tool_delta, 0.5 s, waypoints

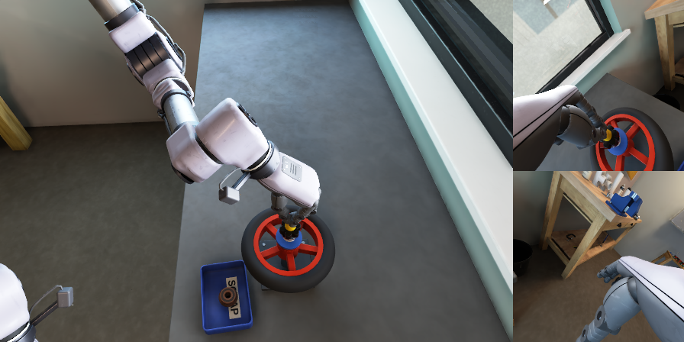R -321 654 65, 0 100 0, 34 0 -94, 96, tips 15 -12 123, 26 105 124, 5 106 125, -16 106 122, -40 102 103. L 57 534 323, 0 100 0, -99 0 14, 0, tips 14 -40 124, 20 -48 125, 5 -48 124, -11 -41 63, -27 -38 57. Base. Camera 735, -1 77 63, 100 1 0

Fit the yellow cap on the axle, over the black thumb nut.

R500499499 L499501495501501500515t501510500i501486500m500485501r500501503l500500503 B500500500
